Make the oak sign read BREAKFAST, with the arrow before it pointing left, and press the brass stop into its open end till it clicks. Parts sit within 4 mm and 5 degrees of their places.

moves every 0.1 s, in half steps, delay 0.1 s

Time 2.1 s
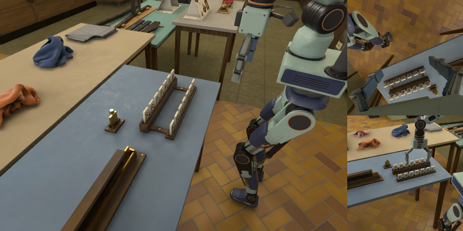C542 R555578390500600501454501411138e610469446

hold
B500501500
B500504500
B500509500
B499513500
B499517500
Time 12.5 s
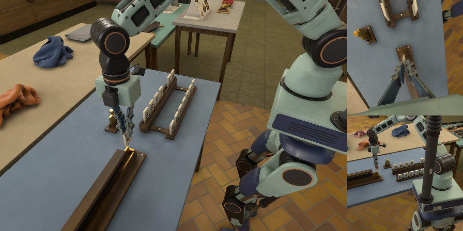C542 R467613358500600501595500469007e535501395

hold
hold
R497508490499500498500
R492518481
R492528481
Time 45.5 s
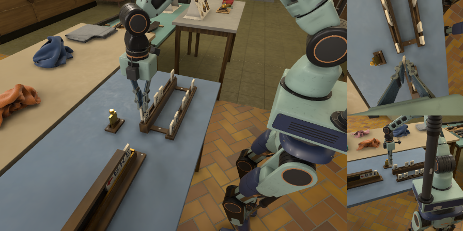C542 R475614386500600501595500469007e545494413

R474538409
R480532424498500501500
R485524443
R490512472
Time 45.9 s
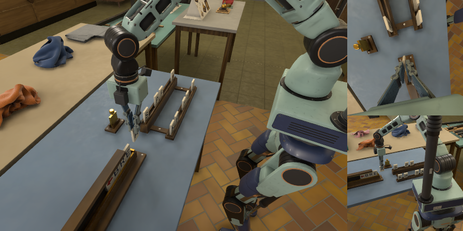C542 R470621368501600501595500469007e536501403

hold
R500500500
hold
hold
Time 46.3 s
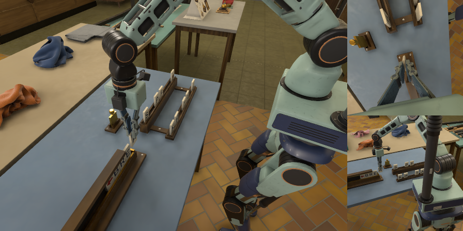C542 R470622365500600500595500469007e534503401

R498502491
R496504482
R492504473501500502500
R489504470
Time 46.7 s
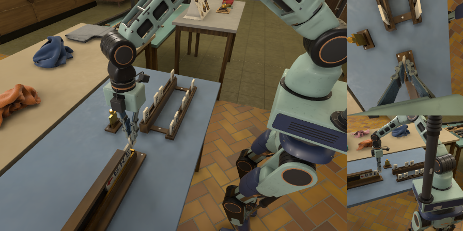C542 R469623363500600500595500469007e534504400

R490504467
R489504470
R490504475
R492504481
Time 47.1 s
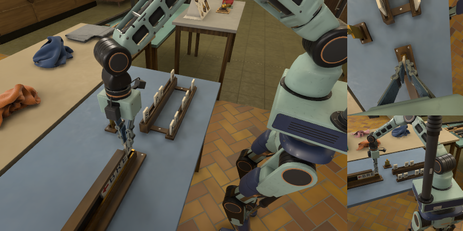C542 R467624356499600501595501469007e532506395

R496508488
R499514496
R500518500
R500516500
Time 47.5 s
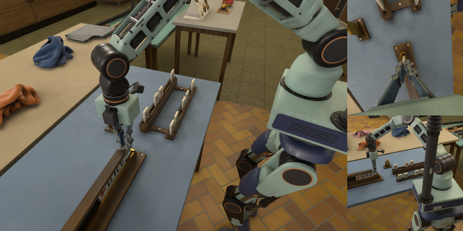C542 R466626354499600501595501469007e530508393

R500514500
R498512501
hold
hold
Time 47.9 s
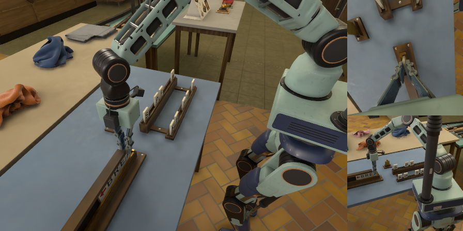C542 R466629354499600501595501469007e529510393

hold
R502502499500500500519
hold
hold
hold
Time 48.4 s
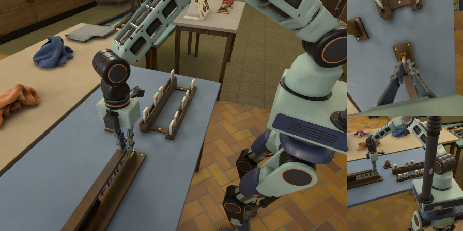C542 R466629354499600501595501469018e529510393

hold
hold
R502488503
R508466514
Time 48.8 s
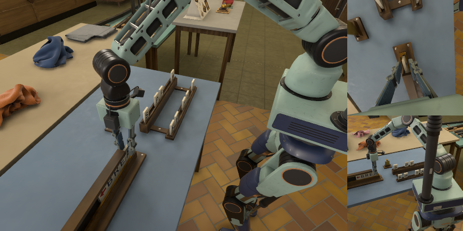C542 R466629354499600501595501469026e529510393

R526460533
R549474556e537452547
R566494570
R571506577
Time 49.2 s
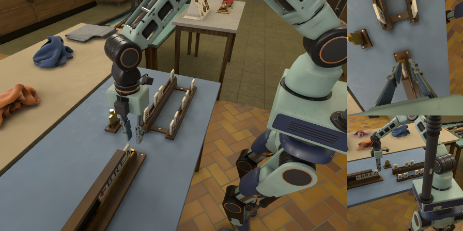C542 R474622363499600501595502469026e535502399

R572512575
R571516574500500497500
R570516575
R571514574
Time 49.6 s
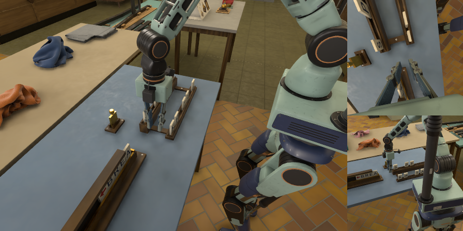C542 R489625379499600500595501469026e544493408

R565512566
R552510553500500497500
R533508535
hold
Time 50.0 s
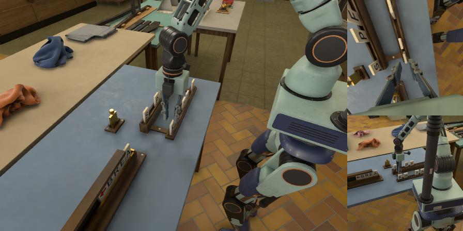C542 R502627392500600500595500469026e552488414

hold
R499500498
R500500500
R500506500
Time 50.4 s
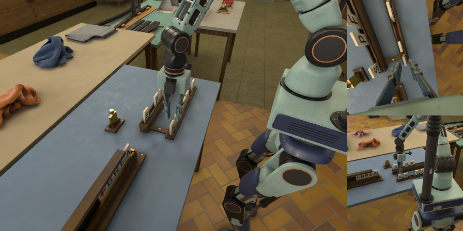C542 R503628393500600500595500469026e553488415

R498520501
R497530500500500500497
R497536500
R498532501500500500492
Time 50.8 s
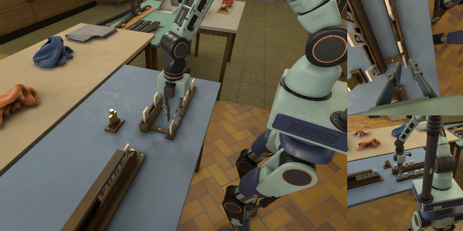C542 R502632393500600500595500469024e550490415

R498524501
R500514500500500500482
R500506500
R500502500
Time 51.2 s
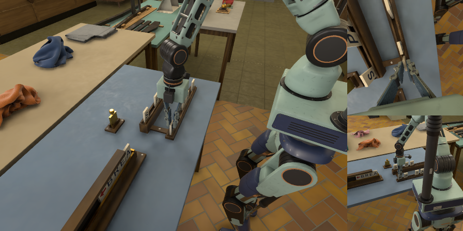C542 R502637393501600500595499469008e546493415

hold
hold
R499478498
R491454492
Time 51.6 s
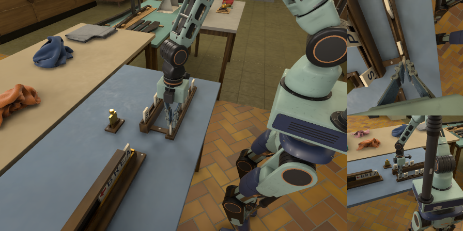C542 R502637393501600500595500469007e546493415

R465450469
R437460446500500500500
R421472432
R417480428
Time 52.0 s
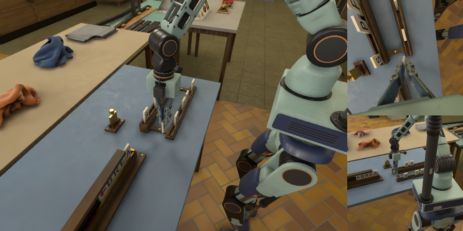C542 R493627385500600500595500469007e547491413

R417484428
R419484429
R430486441e463538473
R447490455
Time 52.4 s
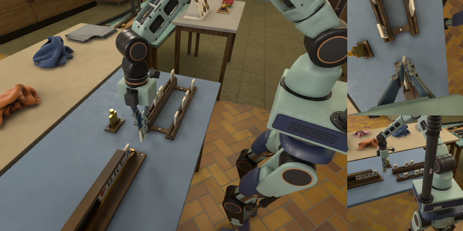C542 R477624372501600501595499469007e538499404

R471494477
hold
hold
hold
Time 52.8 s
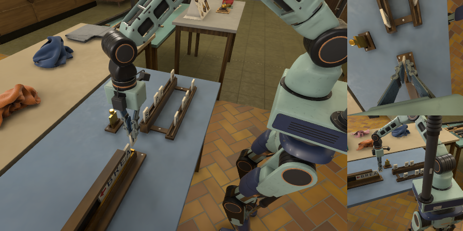C542 R470622365500600501595500469007e534504401

R495502491
R492504481
R492506473
R491506469
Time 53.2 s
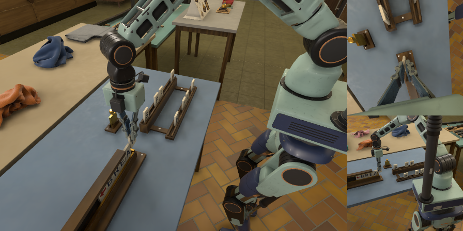C542 R469623363500600501595500469007e533504400

R490504467
R489504470
R491504476500500503500
R492506481
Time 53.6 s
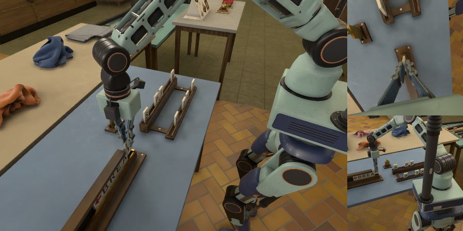C542 R467624356500600501595500469007e531507396

R496508488
R496512495
R499516498
R500516500
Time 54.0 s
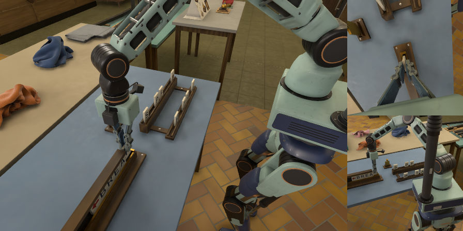C542 R466626354499600501595501469007e530509394

R500514500
R500512500
R500508500
hold
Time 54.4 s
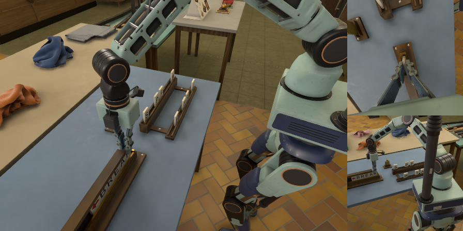C542 R466629354499600501595501469007e529510394

hold
R500500500499500498519
hold
hold
hold
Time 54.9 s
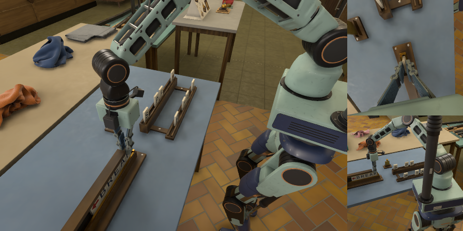C542 R466629354500600500595500469013e529511394

hold
R498500501
R500496503
R503476510
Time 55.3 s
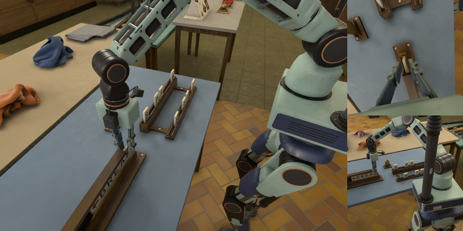C542 R466629354500600500595500469026e529511394

R509456524
R516458556
R523472584
R527486601
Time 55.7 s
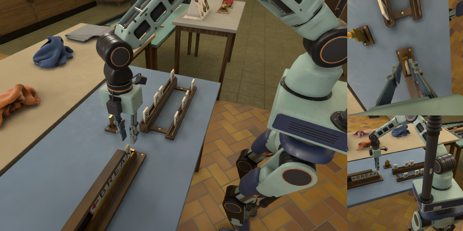C542 R468621363499600500595501469026e533505398

R526494604
R528498603502500499500
R527500601
R528498603
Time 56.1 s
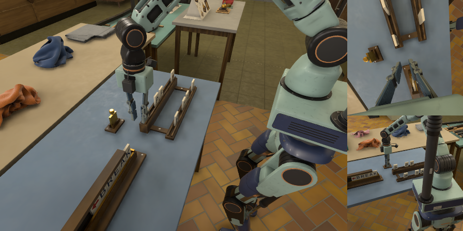C542 R474620385499600500595501469026e540498411

R528498603e533490555
R527498601e533494555
R527498601
R528498603
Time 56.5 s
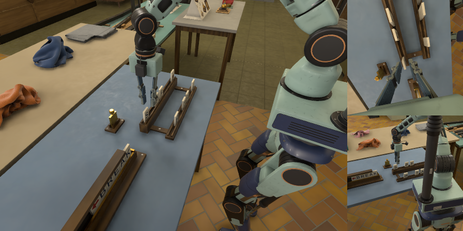C542 R480619407499600500595501469026e548496422

R527498601
R525498603
R525498600
R522500582
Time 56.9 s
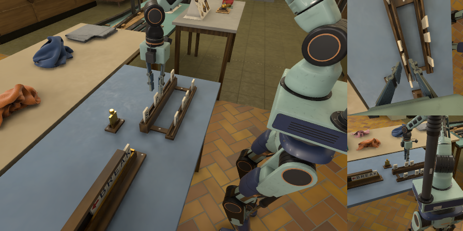C542 R486619429500600500595500469026e555495432

R516500559
R509500531
R503500510
R500500500502500499500
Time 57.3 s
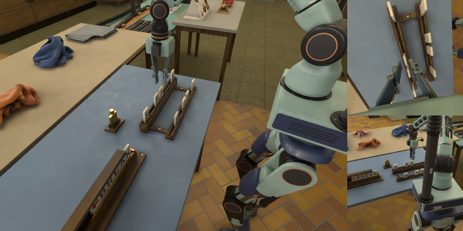C542 R489619440500600500595500469026e560495438

hold
R500502500
R500514500
R500526500500500500497
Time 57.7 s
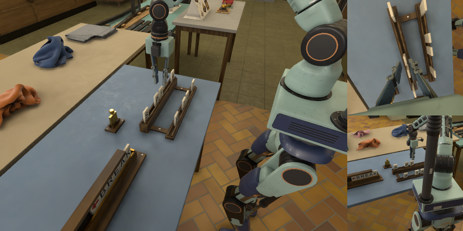C542 R489619440500600500595500469026e559496437

R500536500
R501536502500500500493
R503528500
R500520500500500500482
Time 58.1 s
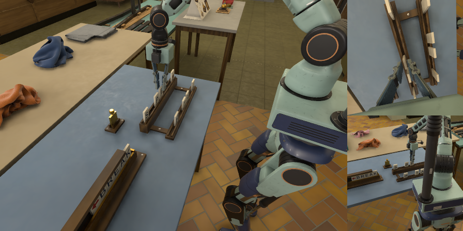C542 R489627440501600500595500469018e557499439

R500512500
R500506500
hold
hold
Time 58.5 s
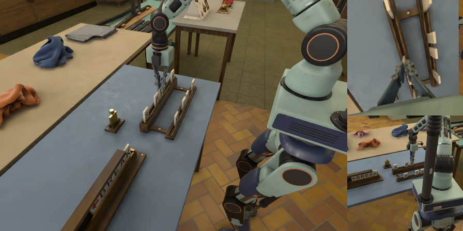C542 R489628440500600500595500469007e556500439

R500482500
R500458500
R502440499
R501438494
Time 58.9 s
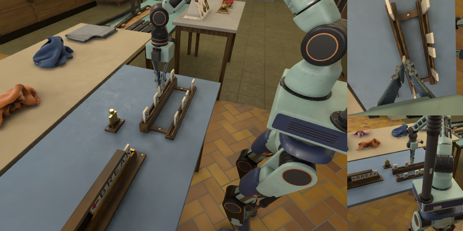C542 R489623440500600500595500469007e557498438

R494442477
R487448452
R480466424
R477484406e478492466
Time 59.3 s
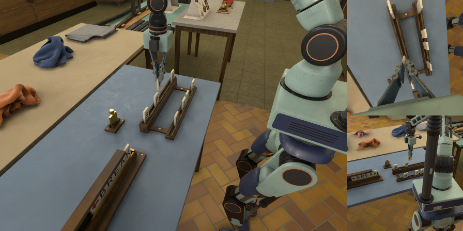C542 R487611433500600500595500469007e561492434

R475498400e473500465
R475500400e470502462
R473500401
R475500400
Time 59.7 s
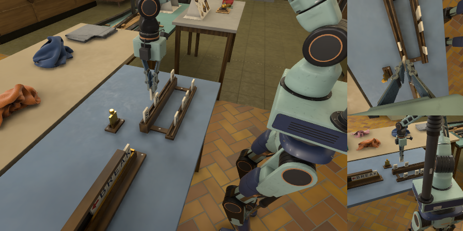C542 R482610411501600501595500469007e555491425

R475506400498500501500
R473510401
R474520403
R476530405
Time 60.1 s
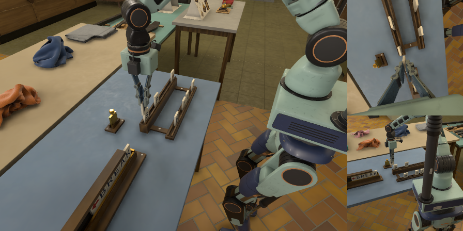C542 R476611390500600501595500469007e547493416

R477538406
R477540413
R481534428
R486526447
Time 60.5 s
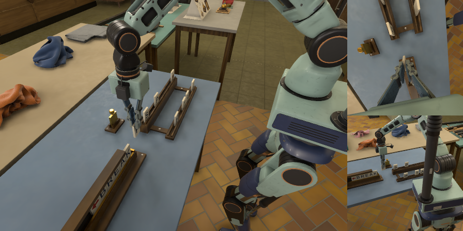C542 R471620370501600501595500469007e537500405

R492514473
hold
hold
hold
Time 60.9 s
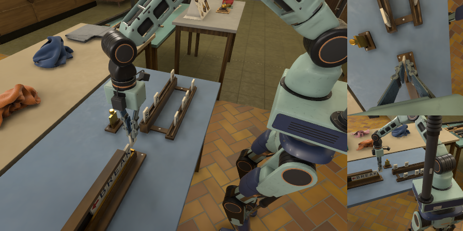C542 R469622365500600501595500469007e534503401

R500502490
R496504482
R492504473
R489504470
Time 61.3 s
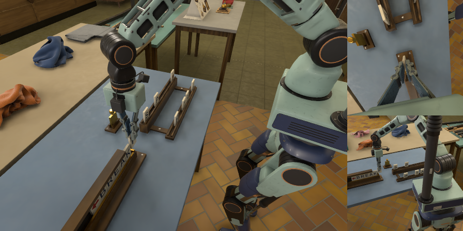C542 R469623363500600501595500469007e534504400

R490504467
R491504469
R490502475
R492504481498502501500
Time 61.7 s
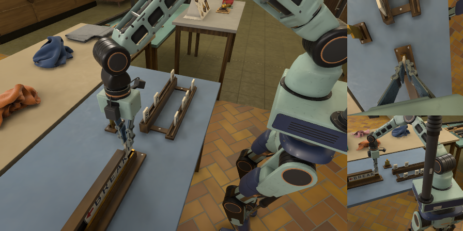C542 R467624356500600501595500469007e531507396

R494510489
R498514494
R499516498
R500516500
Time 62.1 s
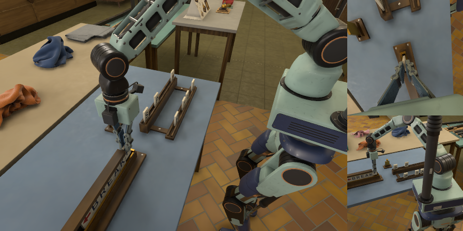C542 R466626354500600500595500468007e530509394

R498516501e494512505
R498512501
R500506500
R500502500
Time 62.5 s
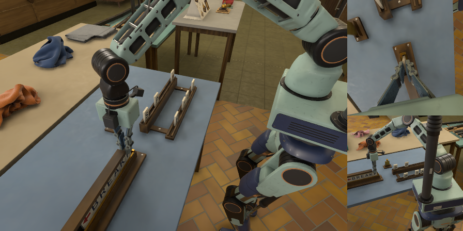C542 R466629354500600500595500468007e529511394

hold
hold
R500502500500500500519
hold
hold
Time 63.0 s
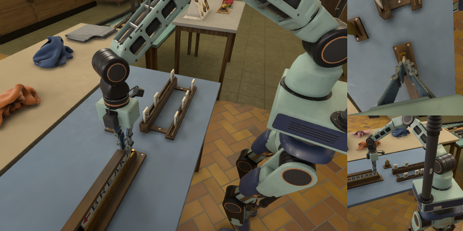C542 R466629354500600500595500468011e529511394

hold
hold
hold
R502486506
R508464517
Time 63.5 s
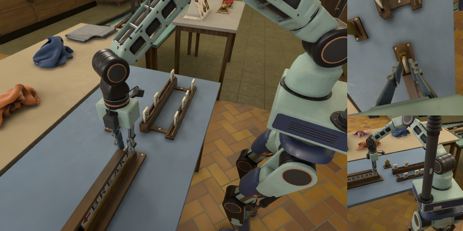C542 R466629354500600500595500468026e529511394

R524456540
R542472569
R552490589
R554502595502500499500
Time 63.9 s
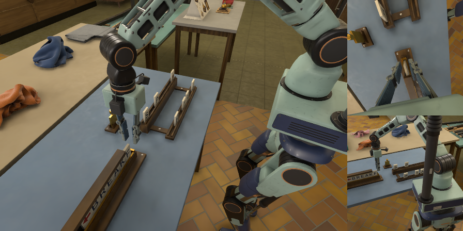C542 R471622363499600500595501468026e535502400

R556506596
R556508593
R556508593
R557508595e542480553
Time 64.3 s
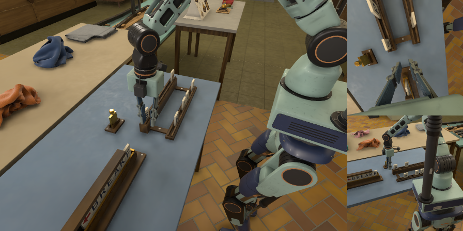C542 R481622381499600501595501468026e544494411

R556506593
R554506595
R554508595
R556508593
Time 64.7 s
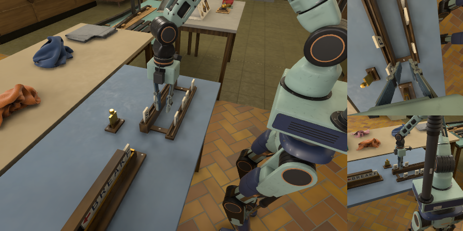C542 R495624404499600500595501468026e554490422

R557508595
R554508595
R556508593
R557508595
